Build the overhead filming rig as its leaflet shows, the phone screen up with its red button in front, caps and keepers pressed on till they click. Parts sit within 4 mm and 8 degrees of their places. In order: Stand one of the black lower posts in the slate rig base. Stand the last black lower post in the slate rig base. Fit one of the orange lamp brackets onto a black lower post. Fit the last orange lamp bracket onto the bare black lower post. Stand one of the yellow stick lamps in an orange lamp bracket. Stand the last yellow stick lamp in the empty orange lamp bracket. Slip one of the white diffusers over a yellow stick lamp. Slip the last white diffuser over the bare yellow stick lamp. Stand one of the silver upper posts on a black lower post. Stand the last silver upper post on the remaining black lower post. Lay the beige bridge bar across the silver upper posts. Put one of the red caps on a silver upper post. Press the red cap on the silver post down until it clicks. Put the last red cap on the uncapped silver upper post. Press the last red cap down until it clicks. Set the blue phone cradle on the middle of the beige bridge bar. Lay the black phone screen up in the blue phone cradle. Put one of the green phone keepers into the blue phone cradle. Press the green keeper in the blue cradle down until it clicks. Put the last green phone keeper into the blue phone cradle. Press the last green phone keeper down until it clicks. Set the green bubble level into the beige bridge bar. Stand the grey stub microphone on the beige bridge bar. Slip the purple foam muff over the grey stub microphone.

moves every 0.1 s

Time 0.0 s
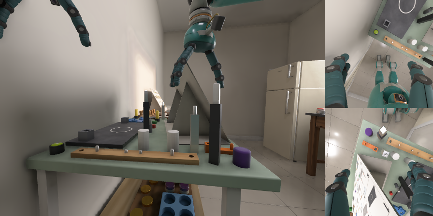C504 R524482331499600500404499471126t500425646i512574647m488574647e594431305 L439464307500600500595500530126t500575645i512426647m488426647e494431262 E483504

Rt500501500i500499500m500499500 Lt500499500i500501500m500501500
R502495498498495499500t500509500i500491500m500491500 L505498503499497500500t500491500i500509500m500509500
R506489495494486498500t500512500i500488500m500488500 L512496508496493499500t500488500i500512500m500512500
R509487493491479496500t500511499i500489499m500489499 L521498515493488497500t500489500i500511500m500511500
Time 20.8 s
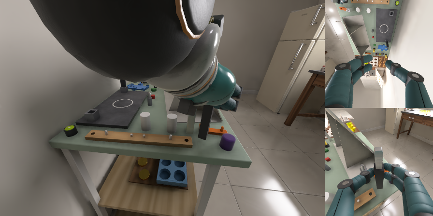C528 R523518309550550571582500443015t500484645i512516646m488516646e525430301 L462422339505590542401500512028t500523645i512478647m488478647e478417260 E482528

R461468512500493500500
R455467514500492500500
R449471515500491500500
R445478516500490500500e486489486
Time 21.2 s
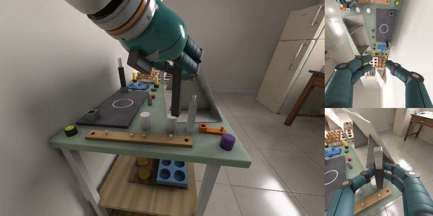C528 R504504315542550576588499452015t500484645i512516646m488516646e524421296 L462422339505590542401500512028t500523645i512478647m488478647e478417260 E482528

R443488517501489500500e479498486
R441496517501488500500
R441503517500488500500
R442509517500489500500
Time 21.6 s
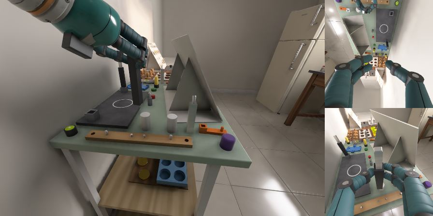C528 R478502322529550581594499467015t500484645i512516646m488516646e514423291 L462422339505590542401500512028t500523645i512478647m488478647e479417260 E482528

R442511517500489501500
R443510517500489501500
R448509515501491501500
R453508514501492501500
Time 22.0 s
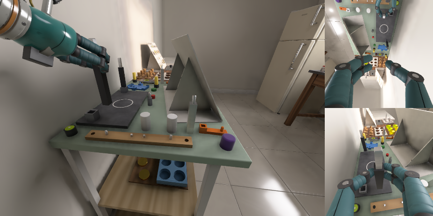C528 R454505329518550585598499480015t500484645i512516646m488516646e504433287 L462422339505590542401500512028t500523645i512478647m488478647e479417260 E482528

R460508512500493500500
R468507510500495500500
R478510506500497501500
R488513503500498501500
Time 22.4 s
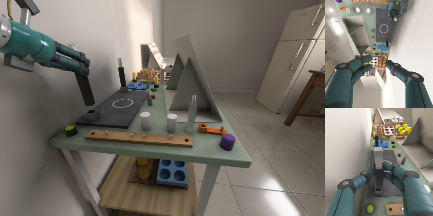C528 R440509334512550586599499486015t500484645i512516646m488516646e498442284 L462422339505590542401500512028t500523645i512478647m488478647e479417260 E482528

R495509501
hold
hold
hold
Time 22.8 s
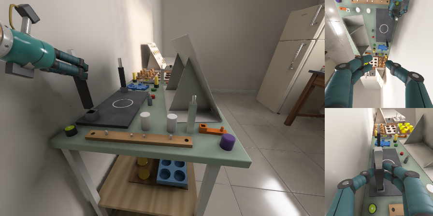C528 R438511334511550586599500488015t500484645i512516646m488516646e497445283 L462422339505590542401500512028t500523645i512478647m488478647e479417260 E482528

R500501500
R500502501
R501503501500501500500
R501504500500501499500
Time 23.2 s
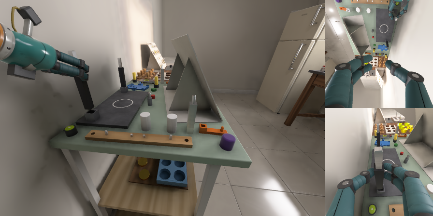C528 R439512334512550586599500487015t500484645i512516646m488516646e497445283 L462422339505590542401500512028t500523645i512478647m488478647e479417260 E482528

R501504500500501499500
R501504500500502499500
R501504500
R500505500
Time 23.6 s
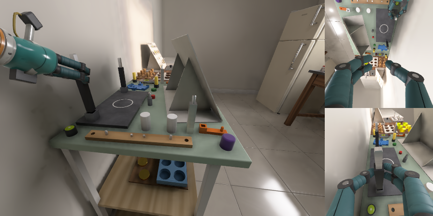C528 R439514334514550585599498485015t500484645i512516646m488516646e496447283 L462422339505590542401500512028t500523645i512478647m488478647e479417260 E482528

R500505500
R500505500
R500505500
R500505500
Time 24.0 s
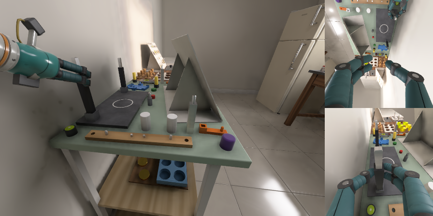C528 R439516334514550585599498485015t500484645i512516646m488516646e495449283 L462422339505590542401500512028t500523645i512478647m488478647e479417260 E482528

R500505500
R500505500
R500505499
R500505499
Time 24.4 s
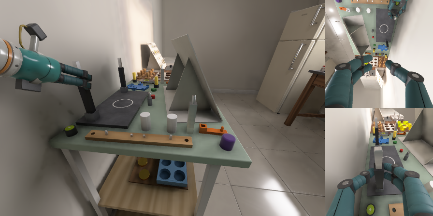C528 R439518334514550585599498485015t500484645i512516646m488516646e495451282 L462422339505590542401500512028t500523645i512478647m488478647e479417260 E482528

R500505500
R500505500
R500505500
R500505500
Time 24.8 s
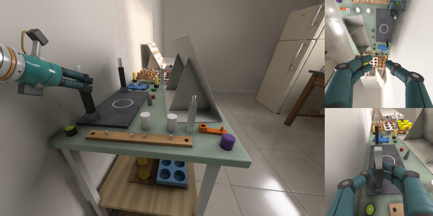C528 R439521334514550585599498485015t500484645i512516646m488516646e495452282 L462422339505590542401500512028t500523645i512478647m488478647e479417260 E482528

R500505500
R500505500
R500504500
hold
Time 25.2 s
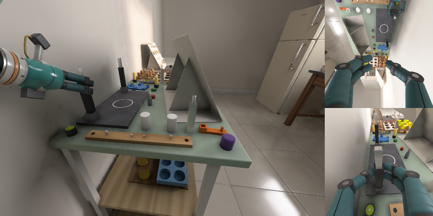C528 R439522334514550586599498485015t500484645i512516646m488516646e494454282 L462422339505590542401500512028t500523645i512478647m488478647e479417260 E482528

hold
Rt500507497i500494498m500494498
Rt500502499i500498499m500498499
R500500500t500499500i500501500m500501500
R500498500t500498500i500502500m500502500
R499488500t500497500i500503500m500503500
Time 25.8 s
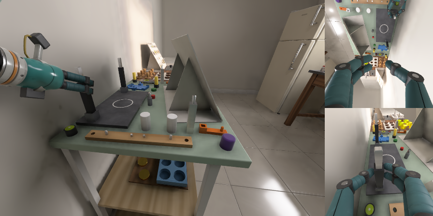C528 R439521334514550585599498485019t500482645i512518646m488518646e495454282 L462422339505590542401500512028t500523645i512478647m488478647e479417260 E482528

R500475501t500496500i500504500m500504500
R500463501t500488500i500512500m500512500
R503458499499501500500t500480500i500519500m500519500
R516462494496505501500t500480500i500520500m500520500
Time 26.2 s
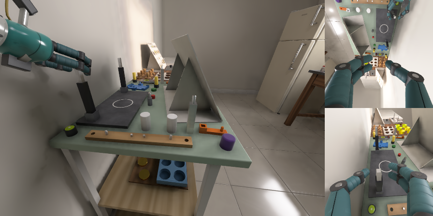C528 R440506334514551585599499484049t500466645i512532647m488532646e497443283 L462422339505590542401500512028t500523645i512478647m488478647e479417260 E482528

R531471487493509503500t500486500m500514500
R544484482489515505500e526468515
R553495478486520506500
R555502478485522507500
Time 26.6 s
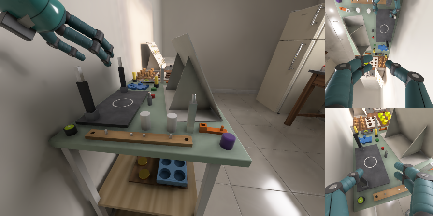C528 R460500325527566570593502462069t500456645i512542646m488542646e508429290 L462422339505590542401500512028t500523645i512478647m488478647e478417260 E482528

R553502479484523508500
R551504480484524509500
R550505481484524510500
R548507482485523510500
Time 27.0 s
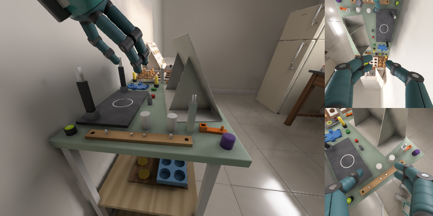C528 R481501316535583543575502434069t500456645i512542646m488543646e527424300 L462422339505590542401500512028t500523645i512478647m488478647e478417260 E482528

R547509483486523511500
R546510483487524511500e553501515
R546511483488524512500e557502511
R546514484490523512500e561503507
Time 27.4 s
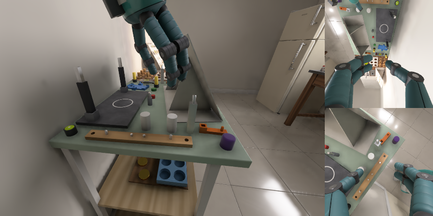C528 R501506308529595516548500412069t500456645i512542646m488543646e550425306 L462422339505590542401500512028t500523645i512478647m488478647e479417260 E482528

R546518485492523513500
R545522487493523513500
R544527491494523513500
R541533500497523513500
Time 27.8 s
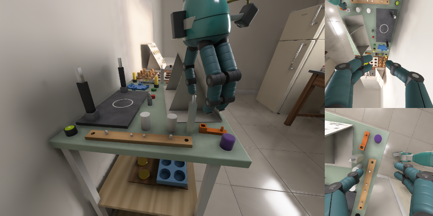C528 R520517304512599500516498401069t500456645i512542646m488543646e578430306 L462422339505590542401500512028t500523645i512478647m488478647e479417260 E482528

R536538509499522513500
R525538519500519512500
R515535526501516510500
R507531526501513508500e512515498
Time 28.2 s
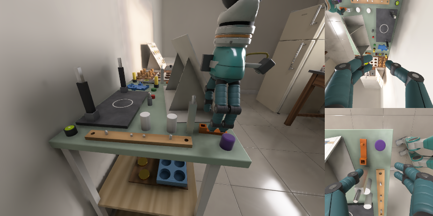C528 R529533313495600499489499401069t500456645i512542646m488543646e597440302 L462422339505590542401500512028t500523645i512478647m488478647e478417260 E482528

R503527520501510506500
R501522513502506504500
R501518506501504502500
R501510502
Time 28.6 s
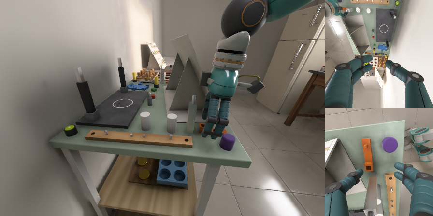C528 R529542317490599501480499402069t500456645i512542646m488543646e598445302 L462422339505590542401500512028t500523645i512478647m488478647e478417260 E482528

hold
R500500500
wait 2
R500501501500500501500
R501504503
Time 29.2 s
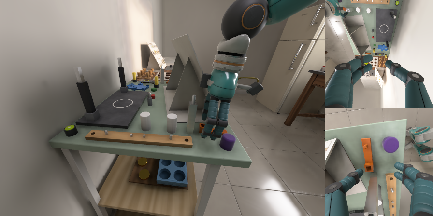C528 R530543318489599501480499402069t500456645i512542646m488543646e598445302 L462422339505590542401500512028t500523645i512478647m488478647e479417260 E482528

R501509502500501500500
R500514501
R500515500
R500514500
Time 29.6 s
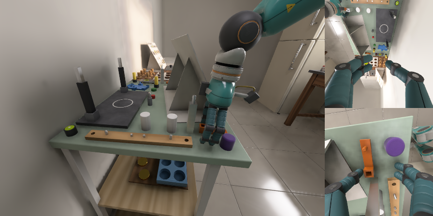C528 R530548318489599501479499402069t500456645i512542646m488543646e597448304 L462422339505590542401500512028t500523645i512478647m488478647e479417260 E482528

R500508500
R500503500
hold
hold
Rt500509500i500491500m500491500
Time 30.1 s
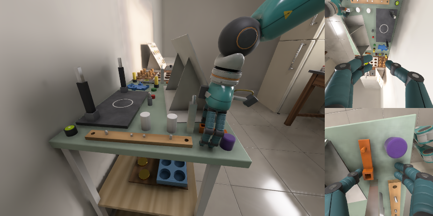C528 R530550318489599501479499402069t500457645i512542646m488542646e596450304 L462422339505590542401500512028t500523645i512478647m488478647e479417260 E482528

Rt500512500i500488500m500488500
Rt500512500i500488500m500488500
Rt500512500i500488500m500488500
Rt500512500i500488500m500488500
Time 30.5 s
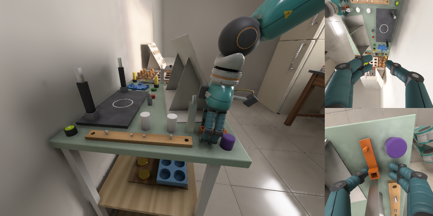C528 R530550318489599501479499402039t500472645i512528647m488527647e596450304 L462422339505590542401500512028t500523645i512478647m488478647e479417260 E482528

Rt500512500i500488500m500488500
Rt500512500i500488500m500488500
Rt500503499i500498499m500498499
Rt500505498i500496499m500496499
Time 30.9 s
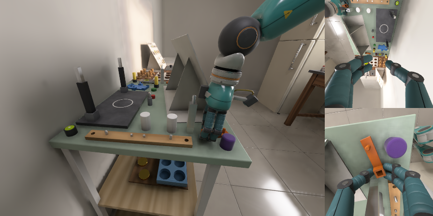C528 R530550318489599501479499402018t500482645i512518646m488517646e596450304 L462422339505590542401500512028t500523645i512478647m488478647e479417260 E482528

Rt500506498i500495499m500495499
Rt500505499i500496499m500496499
Ri500496499
Rt500504499i500495499
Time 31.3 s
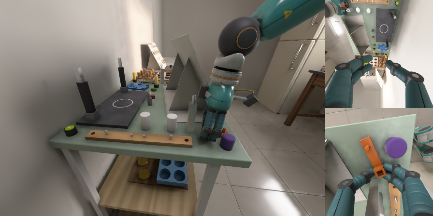C528 R530550318489599501479499402014t500485645i512517646m488514646e596450304 L462422339505590542401500512028t500523645i512478647m488478647e479417260 E482528

Rt500505498i500494498m500498499
Rt500506498m500497499
R500494500i500493498
R500482500t500506498e504488496
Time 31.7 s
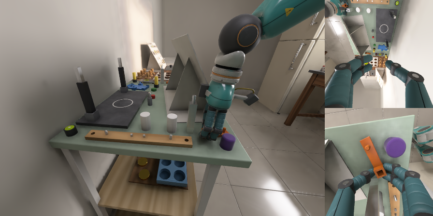C528 R530548318489599501479499402013t500485644i512517646m488514645e597449304 L462422339505590542401500512028t500523645i512478647m488478647e479417260 E482528

R505471498i500492498e510481491
R515465493t500506498
R526462487t500507498m500497500
R534458484t500507497i500491497
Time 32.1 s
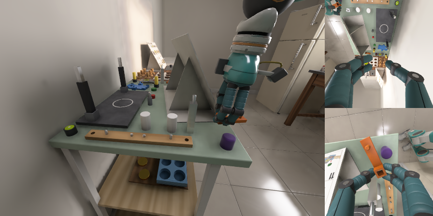C528 R538532314489599502479499402013t500485645i512517647m488513646e606441296 L462422339505590542401500512028t500523645i512478647m488478647e478417260 E482528

R538455486t500508497i500490497m500496499
R540452493 L500500500
R539451502t500509497i500489496m500496499
R537451510
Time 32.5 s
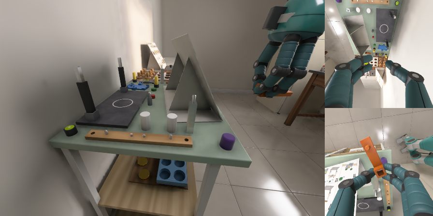C528 R555511312488599502479499402012t500486645i512517647m488513646e623436277 L462422339505590542401500512028t500523645i512478647m488478647e478417260 E482528

R536450517
R535450521500500499500
R534451523
R533451524
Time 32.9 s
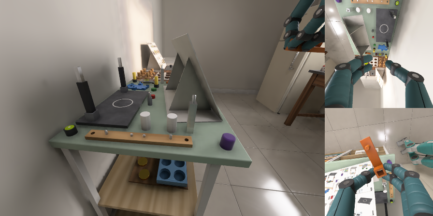C528 R570490321488599502480500402012t500486645i512517647m488512646e628435267 L462422339505590542401500512028t500523645i512478647m488478647e478417260 E482528

R531454523
R529458521
R525464518
R521470515
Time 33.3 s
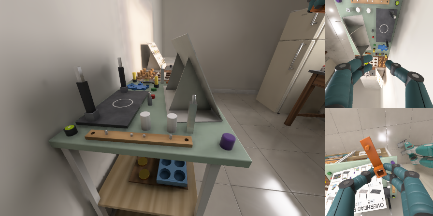C528 R582472329488599502480499402012t500486645i512517647m488512646e628434267 L462422339505590542401500512028t500523645i512478647m488478647e478417260 E482528

R516480511
R511492508
R506499505
R503501502
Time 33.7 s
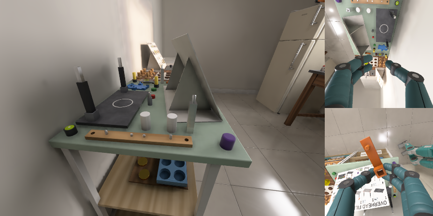C528 R586469332489599502480499402012t500486645i512517647m488512646e627433269 L462422339505590542401500512028t500523645i512478647m488478647e478417260 E482528

hold
hold
hold
B500499501
B499498503
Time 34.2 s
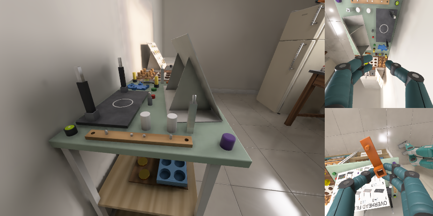C528 R586469332489599502480500402012t500486645i512517647m488512646e627433268 L462422339505590542401500512028t500523645i512478647m488478647e478417260 E482528

B498495507
B497493511
B497490516
B496487519
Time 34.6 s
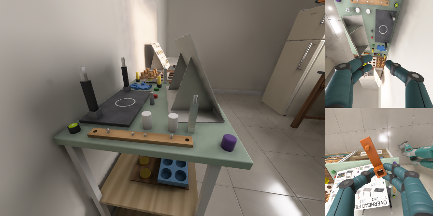C528 R586469332489599502480500402012t500486645i512517647m488512646e626433268 L462422339505590542401500512028t500523645i512478647m488478647e478417260 E482528

B495485523
B494483526
B494480529
B493478533
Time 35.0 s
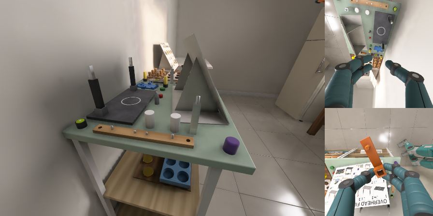C528 R586469332489599502480500402012t500486645i512517647m488512646e626433267 L462422339505590543401500512028t500523645i512478647m488478647e478417260 E482528

B492476536
B492474540
Ri500488495m500498499 B492472543
B491470545
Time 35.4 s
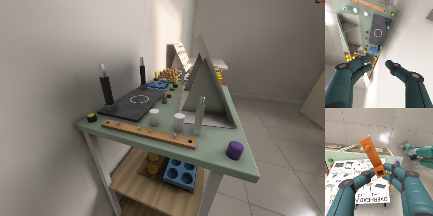C528 R586469332489599502480500402012t500486645i512517646m488512646e626433267 L462422339505590543401500512028t500523645i512478647m488478647e478417261 E482528

B490468547
B490466550
B490465552
B489464554
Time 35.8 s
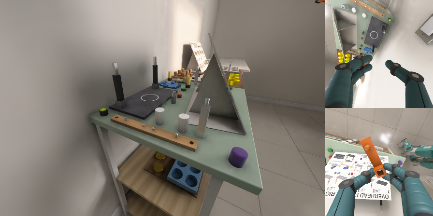C528 R586469332489599502480500402012t500486645i512517646m488512646e626433266 L462422339505590543401500512028t500523645i512478647m488478647e478417261 E482528

B489463556
B489462558
B488461558
B488460559
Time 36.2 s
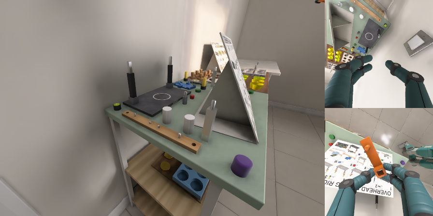C528 R586469332489599502480499402012t500486645i512517646m488512646e626433266 L462422339505590542401500512028t500523645i512478647m488478647e478417261 E482528

B488459561
B488459562
B488459561
B488459561
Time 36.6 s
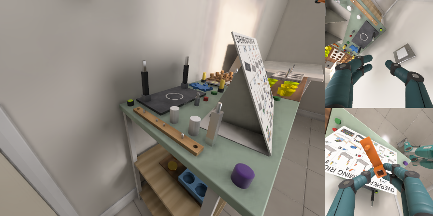C528 R586469332489599502480499402012t500486645i512517646m488512646e626433266 L462422339505590543401500512028t500523645i512478647m488478647e477417261 E482528

B488459561
B489459561
B489460560
B488461559
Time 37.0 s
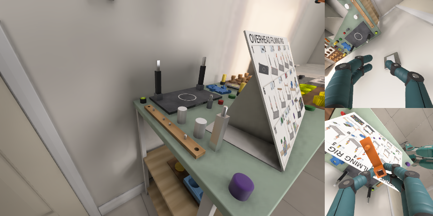C528 R586469332489599502480499402012t500486645i512517646m488512646e626433266 L462422339505590542401500512028t500523645i512478647m488478647e477417261 E482528

B488462558
B489462557
B489463555
B490464553
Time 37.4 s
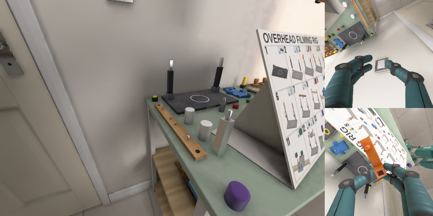C528 R586469332489599502480499402012t500486645i512517646m488512646e626433266 L462422339505590542401500512028t500523645i512478647m488478647e478417261 E482528

B490466551
B490468548
B490470545
B491471543
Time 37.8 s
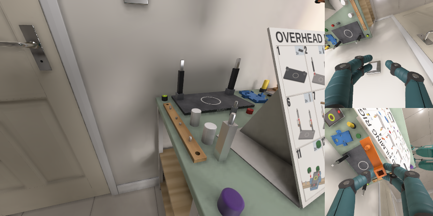C528 R586469332489599502480499402012t500486645i512517646m488512646e626433267 L462422339505590543401500512028t500523645i512478647m488478647e478417261 E482528

B492473540
B493475538
B493478534
B493480531
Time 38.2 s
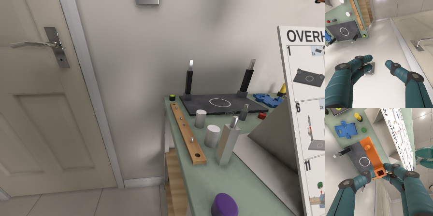C528 R586469332489599502480499402012t500486645i512517646m488512646e626433267 L462422339505590542401500512028t500523645i512478647m488478647e478417260 E482528

B494482527
Rt500509496i500488495m500499500 B495484524
B496487520
B496489516
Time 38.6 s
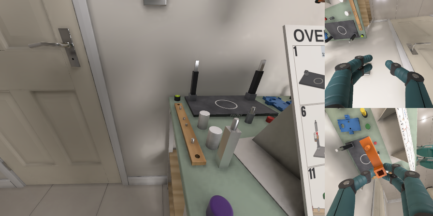C528 R586469332489599502480499402012t500486645i512517646m488513646e626433268 L462422339505590542401500512028t500523645i512478647m488478647e478417260 E482528

B497492512
B498494509
B499497505
hold
